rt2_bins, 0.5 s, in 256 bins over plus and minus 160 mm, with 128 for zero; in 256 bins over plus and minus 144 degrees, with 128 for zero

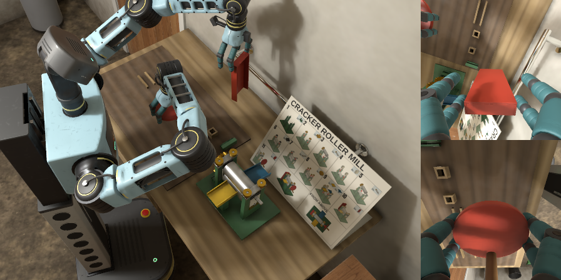R 321 101 1015, -6 17 -98, -94 -33 0, 82, tips 19 -49 131, 19 50 132, -19 51 132, -19 -51 131. L 558 133 1168, 0 0 -100, 77 63 0, 86, tips 19 51 131, 19 -51 131, -19 -43 131, -19 43 131. Base. Camera 222 -798 2119, 15 55 -82, 96 -27 -1

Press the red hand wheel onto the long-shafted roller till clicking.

0 128 128 128 128 128 128 103 128 128 128 129 128 128 129 128 128 128 128 128 128 128 128 128 128 128 59 128 128 128 128 128 128 128 128 128 128 128 128 164 27 128
